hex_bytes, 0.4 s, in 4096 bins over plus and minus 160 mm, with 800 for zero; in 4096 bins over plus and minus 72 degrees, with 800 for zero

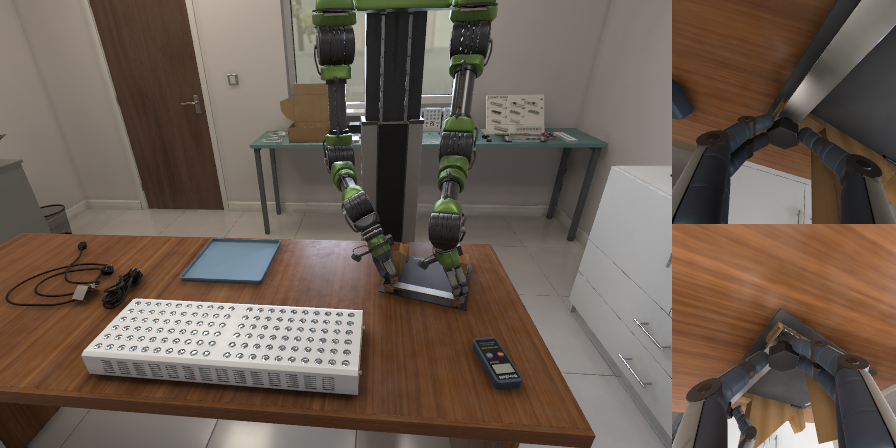R 142 647 926, 30 95 10, -33 0 95, 27, tips 0 -25 145, 12 18 147, -12 21 148. L 329 650 851, 32 94 -13, -4 15 99, 28, tips 0 25 144, 12 -20 147, -12 -22 147. Base. Camera 704, -1 45 89, 100 3 0

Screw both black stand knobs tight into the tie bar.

8007FB8046EC80649FA938007C37FF8008AD7F980087C7FB8077F58036E677D48FAE580081B80D8007738058007AC802801802801
